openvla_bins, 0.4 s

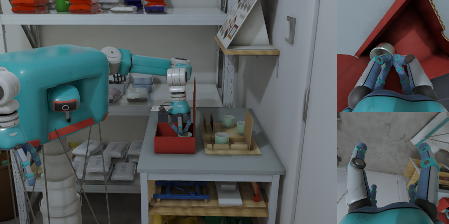R -379 148 943, 0 95 31, 58 -25 77, 126, tips 0 -73 123, 72 0 123, 0 72 123, -72 0 123. L 48 76 1505, 7 97 24, -100 7 4, 2, tips 0 8 123, 6 0 123, 0 -7 123, -7 0 123. Base. Camera 608, 0 -95 -31

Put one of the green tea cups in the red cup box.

128 128 128 128 128 128 255 128 128 128 128 128 128 128 128 128 128 128 128 128 134 130 128 128 128 2 129 150 144 155 127 154 130 99 154 98 127 154 128 128 128
